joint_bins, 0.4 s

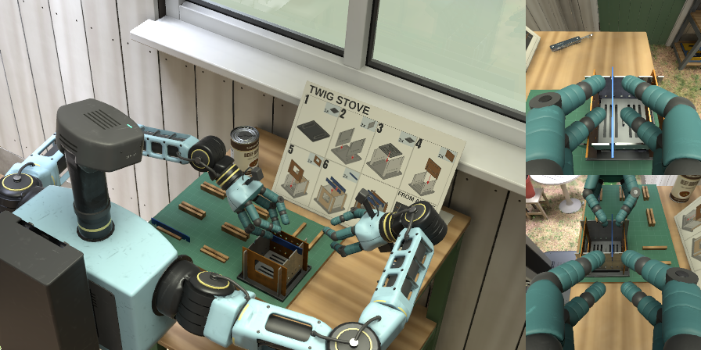R joints 64 84 -51 94 -38 90 -164, 424 -311 202, 0 82 -57, 100 0 0, 15, tips 19 -15 131, 19 16 131, -19 16 131, -19 -16 131. L joints 82 22 -83 102 -80 39 -109, 421 -164 141, -1 -84 -54, -100 1 0, 15, tips 19 15 131, 19 -15 131, -19 -16 131, -19 15 131. Torso joints 581. Base. Camera -690 -845 1415, 64 41 -65, 56 -83 2

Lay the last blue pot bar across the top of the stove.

128 128 128 128 128 128 128 33 128 128 128 128 128 128 128 128 128 128 128 128 118 192 140 177 143 140 111 34 128 128 128 128 128 128 128 128 128 128 128 128 128 128 128 128
